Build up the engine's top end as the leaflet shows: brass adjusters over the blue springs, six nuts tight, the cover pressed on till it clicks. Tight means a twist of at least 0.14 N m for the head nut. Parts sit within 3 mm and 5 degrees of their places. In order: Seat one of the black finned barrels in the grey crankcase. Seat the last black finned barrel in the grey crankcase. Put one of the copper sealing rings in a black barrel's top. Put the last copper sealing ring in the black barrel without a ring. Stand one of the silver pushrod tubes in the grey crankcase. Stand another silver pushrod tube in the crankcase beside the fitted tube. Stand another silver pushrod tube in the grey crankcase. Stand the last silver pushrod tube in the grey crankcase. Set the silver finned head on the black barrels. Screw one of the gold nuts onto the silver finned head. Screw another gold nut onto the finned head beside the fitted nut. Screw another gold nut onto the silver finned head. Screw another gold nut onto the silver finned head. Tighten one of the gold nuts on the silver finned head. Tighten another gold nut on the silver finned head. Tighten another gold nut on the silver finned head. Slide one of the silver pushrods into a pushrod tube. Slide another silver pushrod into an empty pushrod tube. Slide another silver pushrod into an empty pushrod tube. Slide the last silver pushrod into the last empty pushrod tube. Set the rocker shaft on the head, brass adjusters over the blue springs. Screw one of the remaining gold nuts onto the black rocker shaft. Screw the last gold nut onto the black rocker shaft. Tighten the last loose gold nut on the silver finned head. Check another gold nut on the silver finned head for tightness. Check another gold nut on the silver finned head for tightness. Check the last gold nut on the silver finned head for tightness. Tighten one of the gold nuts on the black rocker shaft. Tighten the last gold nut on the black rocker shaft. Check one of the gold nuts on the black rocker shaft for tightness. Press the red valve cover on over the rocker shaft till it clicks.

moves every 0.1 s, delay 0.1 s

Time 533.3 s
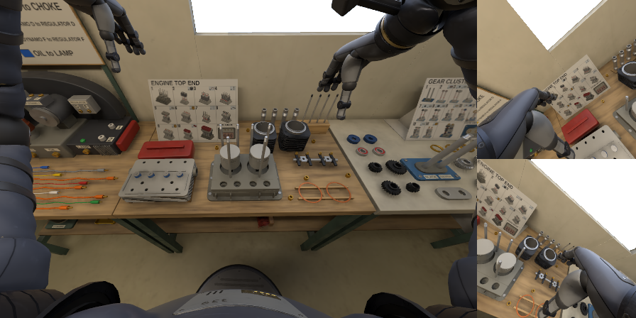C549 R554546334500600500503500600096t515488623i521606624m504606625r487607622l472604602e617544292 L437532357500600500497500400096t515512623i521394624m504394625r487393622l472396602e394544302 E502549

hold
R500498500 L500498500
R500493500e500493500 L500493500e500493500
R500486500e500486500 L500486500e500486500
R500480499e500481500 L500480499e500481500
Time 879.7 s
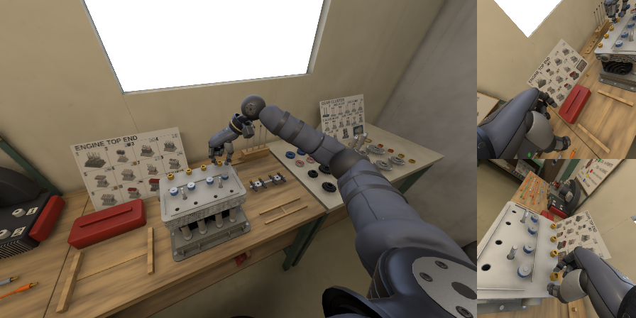C539 R486592361500600500400500500011t515530625i515568626m506543574r490540566l478540559e576571333 L375568288500600500497500400042t515493625i515413626m506457574r490460566l478461560e368551192 E477539

R488500487501497500500i500498499
R498499475501496500500
R510499480500496500500t502502500e515499496
R517499494500496500500t505506499
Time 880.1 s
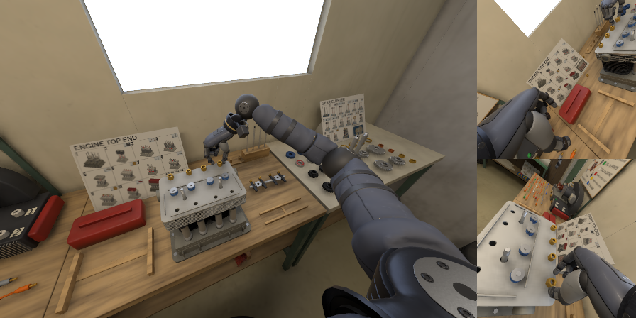C539 R482592360500600500400500494014t511524625i516564625m506543574r490540566l478540559e573572333 L375568288500600499497499400042t515493625i515413626m506457574r490460566l478461560e368551192 E477539

R512500513500496500500t501503499
R501501524499496500500
R489501520500496500500t500499500i499498500
R483501506500497500500
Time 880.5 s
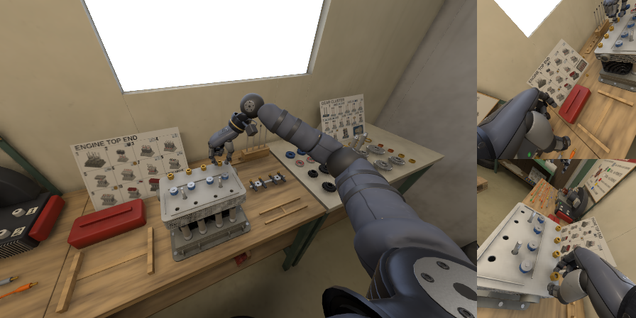C539 R486592363500600500401500488011t515530624i515569626m506543574r490540566l478540559e574571334 L375567289500600500497500400042t515493625i515413626m506457574r490460566l478461560e368551193 E477539

R489500486500497500500
R501499475500496500500
R513499481500496500500
R518500495500496500500t505506500
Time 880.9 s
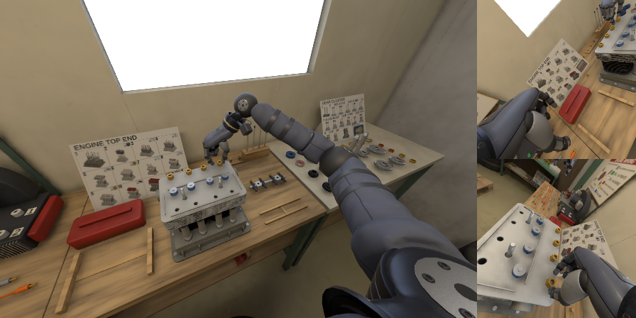C539 R483592360500600500402500483014t511525625i515564625m506543574r490540566l478540559e572571333 L375568288500600499497499400042t515493625i515413626m506457574r490460566l478461560e368551192 E477539

R510500515500496500500t502503500
R497501525499496500500t500501500
R486500519500496500500
R483501503500496500500i500495499
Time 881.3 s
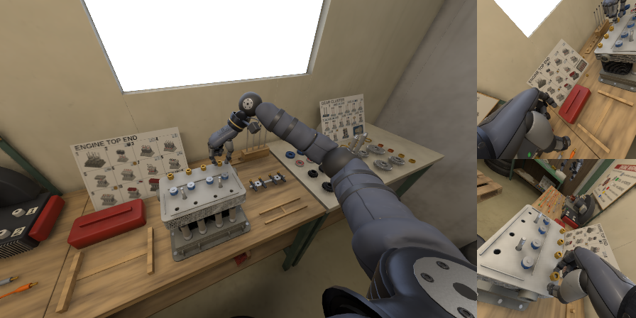C539 R486592363500600500403500476011t516530624i515568626m506543574r490540566l478540559e571571335 L375567288500600500497500400042t515493625i515413626m506457574r490460566l478461560e368551193 E477539

R492500484501497500500
R505499475501497500500e513500497
R515499483500496500500i500501500
R518500498499496500500t506505499i500501500
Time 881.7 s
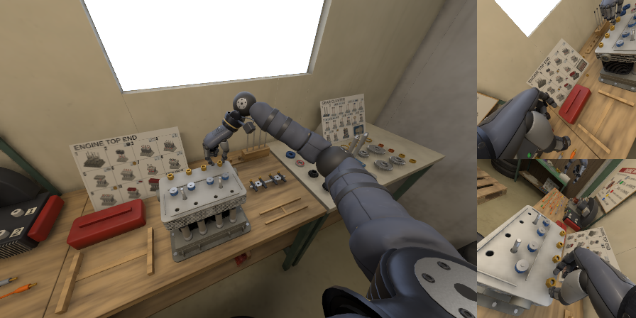C539 R483592359500600500404500471013t510525625i515564625m506543574r490540566l478540559e570571334 L375568288500600499497499400042t515493625i515413626m506457574r490460566l478461560e368551192 E477539

R508500516500496500500t502502500
R494501524500496500500
R484500516500496500500i499497499
R483501501500496499500
